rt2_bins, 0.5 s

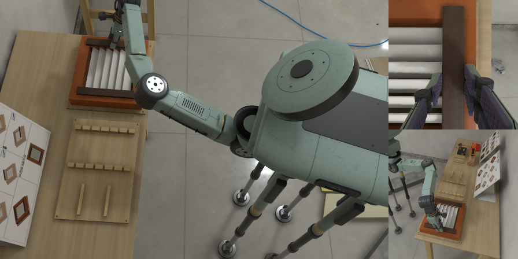R 835 -281 70, 30 8 -95, 26 -97 0, 31. Base. Camera 297 673 1451, 8 -44 -89, -95 -30 7

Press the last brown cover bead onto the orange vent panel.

0 128 128 134 126 127 128 168 128 128 128
